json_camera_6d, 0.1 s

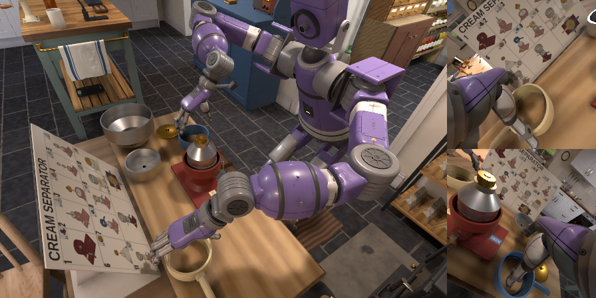R -99 -85 853, -5 72 69, -84 34 -42, 96, tips 15 -12 123, 24 106 124, 7 107 125, -10 40 66. L -89 237 600, -4 73 69, 96 -16 22, 96, tips 15 29 113, 21 -122 113, 4 -123 115, -12 -124 111. Base. Camera 667, 4 -73 -69
{"right": {"position": [-0.099, -0.085, 0.853], "rotation": [0.538, 0.598, -0.594, -0.842, 0.343, -0.417], "gripper": 0.096, "thumb": [0.015, -0.012, 0.123], "index": [0.024, 0.106, 0.124], "middle": [0.007, 0.107, 0.125], "ring": [-0.010, 0.040, 0.066]}, "left": {"position": [-0.089, 0.237, 0.600], "rotation": [-0.271, -0.669, 0.693, 0.962, -0.157, 0.224], "gripper": 0.096, "thumb": [0.015, 0.029, 0.113], "index": [0.021, -0.122, 0.113], "middle": [0.004, -0.123, 0.115], "ring": [-0.012, -0.124, 0.111]}, "base": [0.000, 0.000, 0.000]}

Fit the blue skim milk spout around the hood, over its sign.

{"right": {"position": [-0.103, -0.087, 0.873], "rotation": [0.664, 0.533, -0.524, -0.746, 0.432, -0.506], "gripper": 0.096, "thumb": [0.015, -0.012, 0.123], "index": [0.024, 0.106, 0.124], "middle": [0.007, 0.107, 0.125], "ring": [-0.010, 0.040, 0.066]}, "left": {"position": [-0.089, 0.237, 0.600], "rotation": [-0.271, -0.669, 0.692, 0.962, -0.158, 0.225], "gripper": 0.096, "thumb": [0.015, 0.029, 0.113], "index": [0.021, -0.122, 0.114], "middle": [0.004, -0.123, 0.115], "ring": [-0.012, -0.124, 0.111]}, "base": [0.000, 0.000, 0.000]}
